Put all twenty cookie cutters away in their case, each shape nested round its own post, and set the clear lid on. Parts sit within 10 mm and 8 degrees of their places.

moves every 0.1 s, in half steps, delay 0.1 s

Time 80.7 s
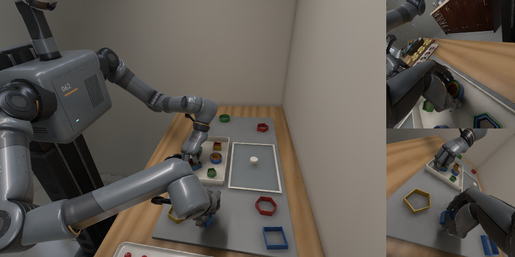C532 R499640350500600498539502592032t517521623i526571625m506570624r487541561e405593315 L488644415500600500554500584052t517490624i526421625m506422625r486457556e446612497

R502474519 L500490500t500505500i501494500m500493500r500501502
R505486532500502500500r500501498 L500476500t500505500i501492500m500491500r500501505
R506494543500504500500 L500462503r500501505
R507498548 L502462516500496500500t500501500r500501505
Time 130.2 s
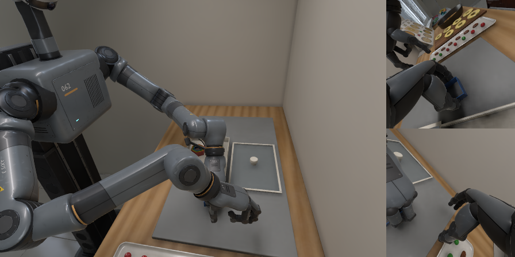C532 R517628339499600500600501504074t516501624i528592625m506592625r487540566e407595317 L504645373499600500503500600049t517487624i526422625m506422625r487460564e460600471

L500466500r500500497
L501458502
L502462516r500499497
L503472533500502500500
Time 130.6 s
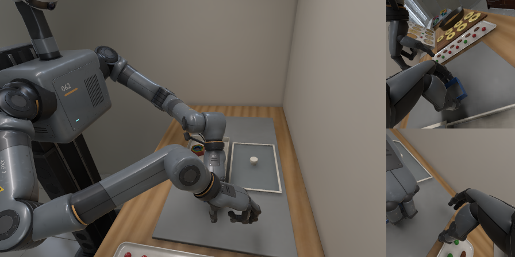C532 R517628339499600500600501504074t516501624i528592625m506592625r487540566e407595317 L505639373499600500503500600048t517487624i526422625m506422625r487460560e461599472

L508486562500506500500
L513494584500508500500r500499499
L514500596500506500500
L514500598501506502500
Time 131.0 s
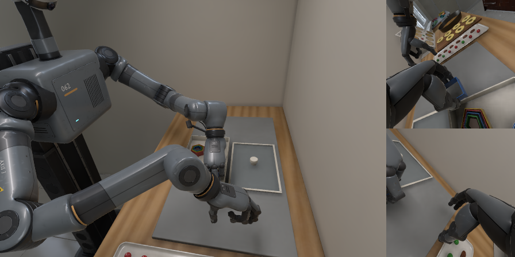C532 R517628339499600500600501504074t516501624i528592625m506592625r487540566e407595317 L506635385500600500507500600048t517487624i526422625m506422625r487459558e462599482

L513500597501508502500
L514500596501508502500
R499500498 L514502596501508502500r500499499
L514500596500508500500
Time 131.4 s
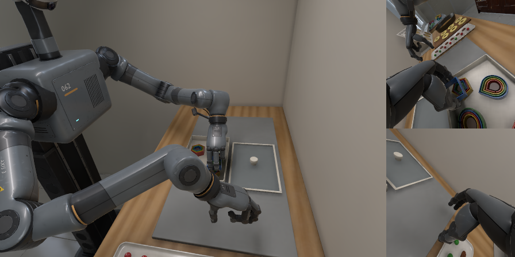C532 R517628339499600500600501504074t516501624i528592625m506592625r487540566e407595317 L510635407499600500512500599048t517487624i526422625m506422625r487458557e459600497

L514500596501506502500
R500498503 L514500596501506502500
L512502590501506502500
L511504578501506502500
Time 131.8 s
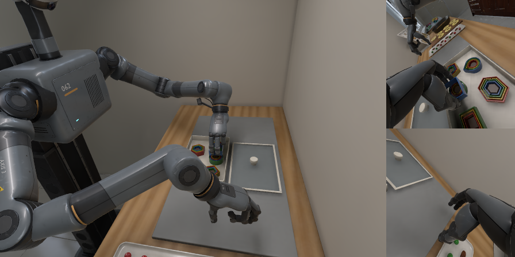C532 R517628339499600500600501504074t516501624i528592625m506592625r487540566e406595317 L513635428499600500517500599048t517487624i526422625m506422625r486457556e455598509

L509506557
L506508536500502500500
R499500498 L504508518
L501506507
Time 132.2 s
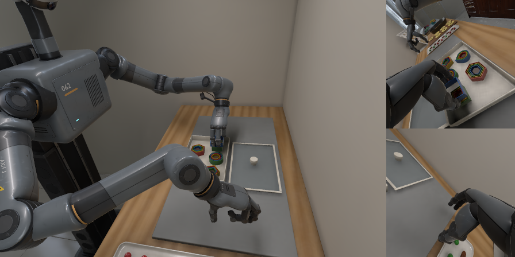C532 R517627339499600500600501504074t516501624i528592625m506592625r487540566e407595317 L515636441499600499520501598048t517487624i526422625m506422625r486457556e452597515

L498504501
L500504500
R500500500 L501502502
hold
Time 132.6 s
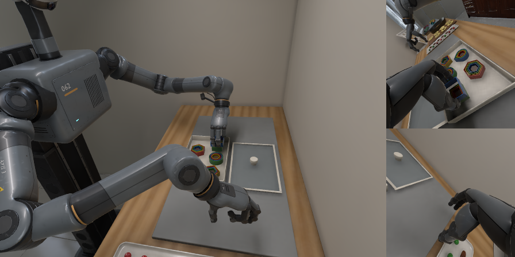C532 R516627339499600500600501504074t516501624i528592625m506592625r487540566e406595317 L515637442499600500520501598048t517487624i526422625m506422625r486457556e452597515

hold
hold
L498502501501502502500
L498506501501502504500
L500514500
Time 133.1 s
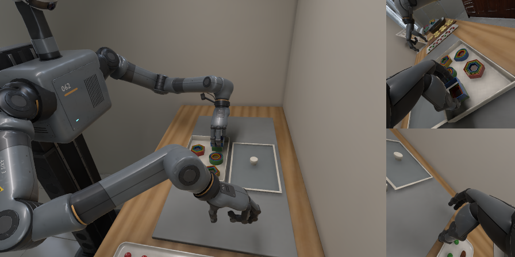C532 R516627339499600500600501504074t516501624i528592625m506592625r487540566e406595317 L515637442499600500521500598048t517487624i526422625m506422625r486457556e452597515

L502520499
L500522500
L498518501
L499512498
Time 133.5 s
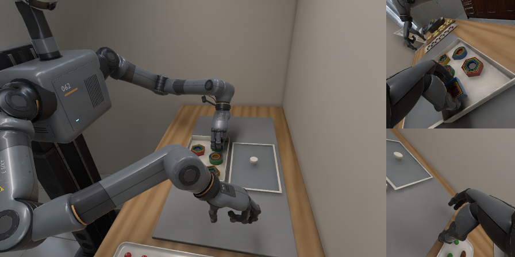C532 R517628339499600500600501504074t516501624i528592625m506592625r487540566e406595317 L516641442497600500521501598048t517487624i526422625m506422625r486457556e452598514

L499506498
L500502500
hold
hold
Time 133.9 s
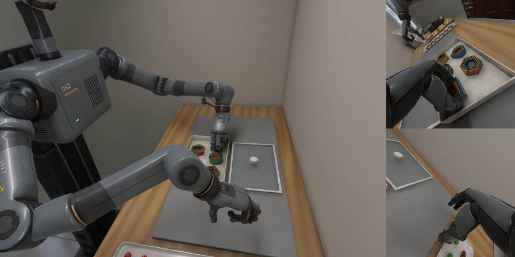C532 R517628339499600500600501504074t516501624i528592625m506592625r487540566e406595317 L515643442497600500521501598048t517487624i526422625m506422625r486457556e452598514

R504500512t501502500i500499500m500497500 L500502500t502490499i500505499m500505499
R510502525t501507500i499494500m500492500 L500504500t501497500i500502500m500502500
R520504545500498500500t500511500i499490500m500488500 L500506500t500501500i500499500m500499500
R527506563t500511500i499490500m500490500 Lt499501500i500498500
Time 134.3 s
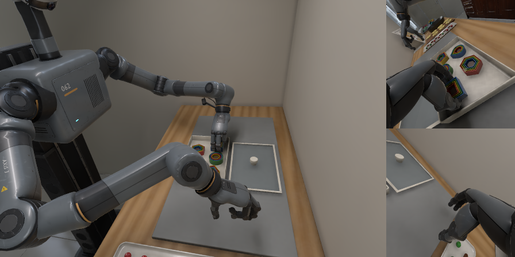C532 R518628343499600500600501504065t517506624i527588625m506586625r487540566e408595318 L515644442497600500521500598050t518488624i526422625m506422625r486457556e452598513

R529508569t500503500i500496500 L500498503t499501500i500498500m500498500
R527506570499498498500t500503500i500496500 L500488503t500502500i500497500m500497500
R529506569t500502500 L500470500t500503500i500497500m500497500
R529506569500498500500t500499500i500500499 L500456500t500502500i500497500m500496500r500501502
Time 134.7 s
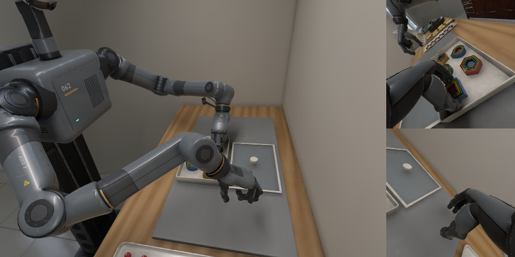C532 R525629358499600500600501505050t517513624i527580625m506579625r487540566e416597325 L516642443497600500521501598055t517490624i527419625m506419625r486457556e452598514

R527506570t500504499i500498499m500497499 L502454509500496500500t500499500m500498500r500501505
R528506567t500502500i500499500m500499500 L506460521500488500500t500499500r500501505
R527506570499498498500t500504500i500498500m500498500e537494537 L513472543500478500500r500501505
R529506572t500500501i500499500m500501500 L519484559500468500500r500501505
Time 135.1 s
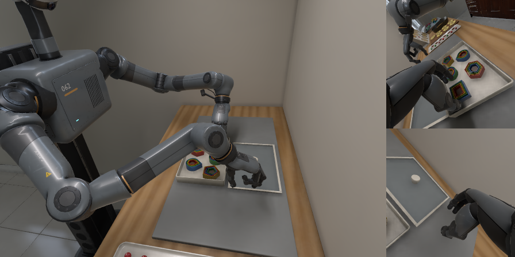C532 R531631373499600500600501506045t517516623i526578625m506577625r487540566e425597334 L517633446498600500515500599057t517491624i527417625m506417625r487458561e452596516

R529506572502498499500t500499500 L521490565500464500500r500501504
R527506570502498499500t500499500 L519492566500466500500r500501503
R529508569i500501500m500501500 L521492565502466499500
R528506567 L521494565502466499500r500500501
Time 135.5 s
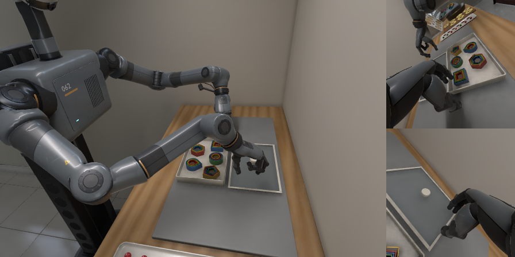C532 R538633389499600500600501508046t517515624i526578624m506578624r487540566e433596344 L521631460498600500488500599057t517491624i527417625m506417625r487460566e446594524

R528506567499498498500 L521492562500466500500
R528506567 L522492564500464500500
R527506563 L521492565502464499500
R522504554502498499500 L520492564502466499500
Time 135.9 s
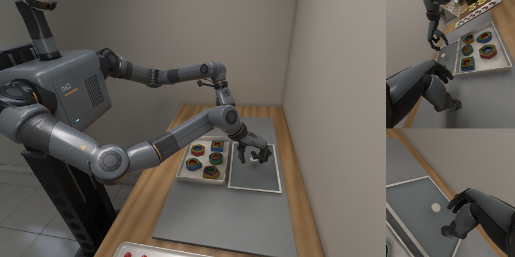C532 R545634404499600499600501509046t517515624i526578624m506578624r487540566e441592357 L527629474498600500462500593057t517491624i527417625m506417625r487460567e441593530

R515502542 L519492559500468497500
R511502527 L515494552500472497500
R506502513 L511496537502480499500
L509496524500488500500
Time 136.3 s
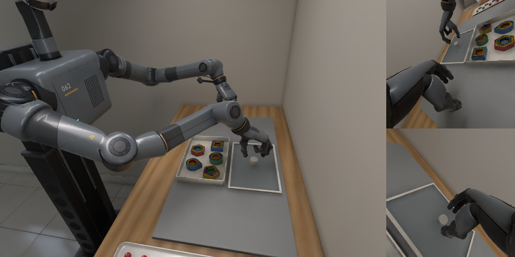C532 R548635412499600500600501510046t517515624i526578624m506578624r487540566e444589366 L531628487499600500442500582057t517491624i527417625m506417625r487460567e436592534

R500500500 L504498512500494500500
L501500504
hold
R501498502 L498498501500498500500
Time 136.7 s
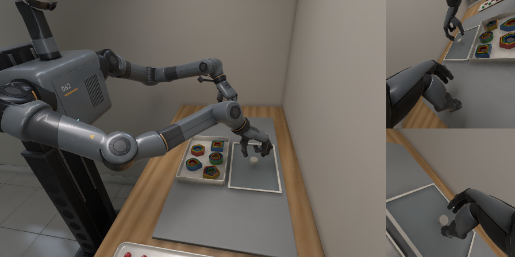C532 R548635412500600500600500510046t517515624i526578624m506578624r487540566e444589367 L532627489499600500439500579057t517491624i527417625m506417625r487460567e435591535

hold
L500500500
R500502500t500503500i500498500m500497500
R500506500t500505500i500495500m500495500
R501510502t500505500m500495500
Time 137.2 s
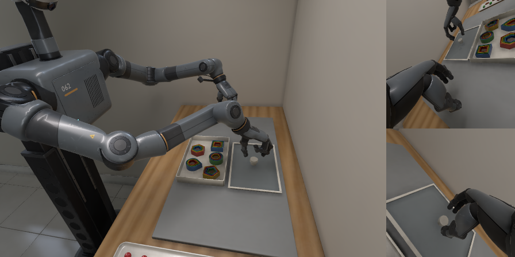C532 R548635412500600500600500510045t517516624i526578624m506578624r487540566e444589367 L532627489499600500438500578057t517491624i527417625m506417625r487460567e435591535

R500518500t500505500i500496500m500495500
R500522500t500505500i500496500m500495500
R500522500t500504500i500496500m500495500
R500520500t500505500i500496500m500495500
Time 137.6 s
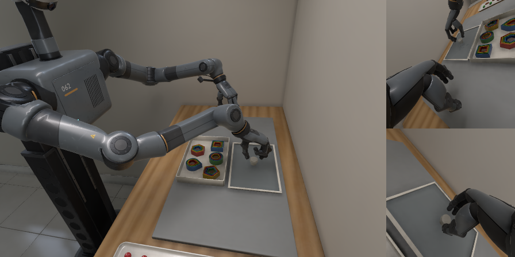C532 R549639412500600500600500510033t517522624i526572624m506571624r487540566e444590368 L532627489499600500438500578057t517491624i527417625m506417625r487460567e435591535

R499514498t500505500i500496500m500495500
R500508500t500505500i500496500m500495500
Rt500500499i500496500m500495500
Ri500496500m500501500
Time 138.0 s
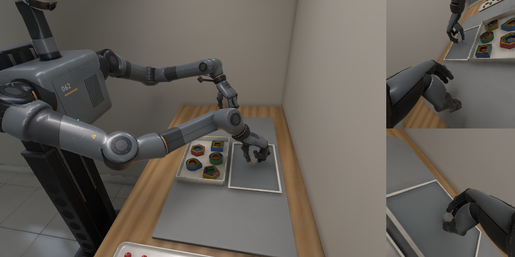C532 R549642412500600500600500510023t517526624i525567624m506565625r487540566e444590369 L531627489499600500438500578057t517491624i527417625m506417625r487460567e435591535

Ri500496500
Rt500504500i500499500m500497499
Rt501511498i500498499m500494498r500500498
R499494498t501510498r500500497
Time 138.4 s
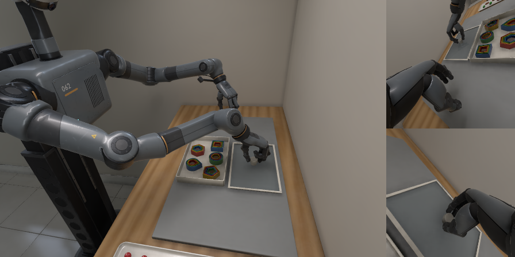C532 R549642412500600500600500510022t517525624i525565625m506565625r487540566e444590369 L532627489499600500438500578057t517491624i527417625m506417625r487460567e435591535

R499484498t501511498i500496499
R500470500t501512498i500495499m500493498r500500497
R498460501t501512497i500494499r500500497
R498456501t501513496i500494498m500492497r500500497e509484488
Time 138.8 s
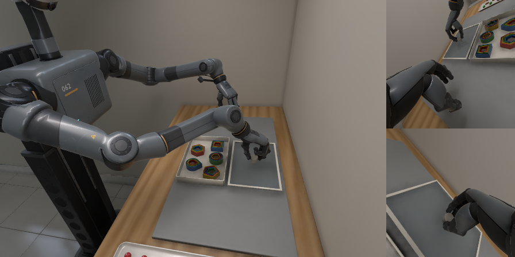C532 R549638412500600500600500510021t517527624i525565625m506564625r487540562e444590368 L532627489499600500438500578057t517491624i527417625m506417625r487460567e435591535

R497460500t501515496i499493498m500491497r500500497
R485474504t501516495i499492497m500490496
R468488508t501517495r500501497
R442492513e480526462
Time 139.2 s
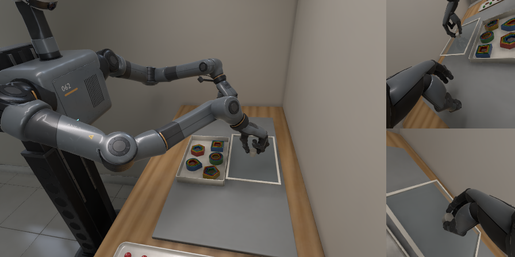C532 R546631413500600500600500510020t517528623i525564624m506564625r487540559e445588365 L532627489499600500438500578057t517491624i527417625m506417625r487460567e435591535

R418496519e471534454
R406498523r500501499e466538460
R405500524
R407500525
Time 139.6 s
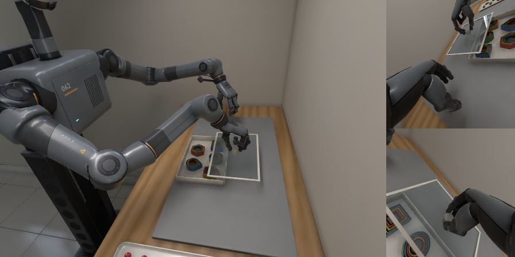C532 R529630417501600500600499510020t517528623i525564624m506564625r487542557e438596357 L532627489499600500438500578057t517491624i527417625m506417625r487460567e435591535

R409502523
R415500521
R425500518
R444502513
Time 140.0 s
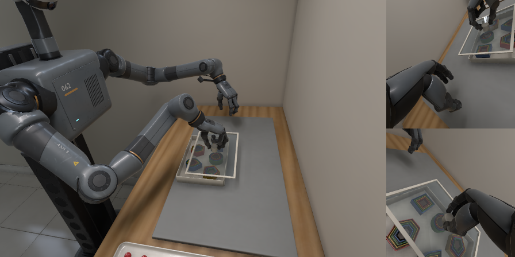C532 R510630423501600500600499510020t517528623i525564624m506564625r487542557e430604352 L532627489499600500438500578057t517491624i527417625m506417625r487460567e435591535

R463504509
R479504506
R492502503
hold
